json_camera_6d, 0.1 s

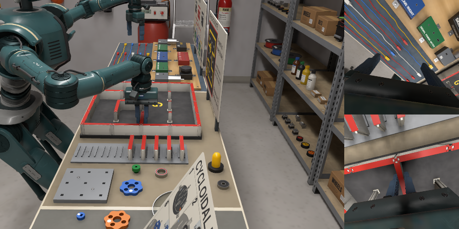R -107 22 1198, -3 89 45, -100 -1 -3, 16. L -187 -406 1724, -3 89 45, 59 38 -71, 110. Base. Camera 1448, 3 -89 -45
{"right": {"position": [-0.107, 0.022, 1.198], "rotation": [0.023, 0.447, -0.894, -0.999, -0.012, -0.031], "gripper": 0.016}, "left": {"position": [-0.187, -0.406, 1.724], "rotation": [0.808, -0.244, 0.537, 0.589, 0.377, -0.715], "gripper": 0.110}, "base": [0.000, 0.000, 0.000]}

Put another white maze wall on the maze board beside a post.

{"right": {"position": [-0.107, 0.022, 1.199], "rotation": [0.023, 0.447, -0.894, -0.999, -0.012, -0.031], "gripper": 0.029}, "left": {"position": [-0.187, -0.406, 1.724], "rotation": [0.808, -0.244, 0.537, 0.589, 0.377, -0.715], "gripper": 0.110}, "base": [0.000, 0.000, 0.000]}
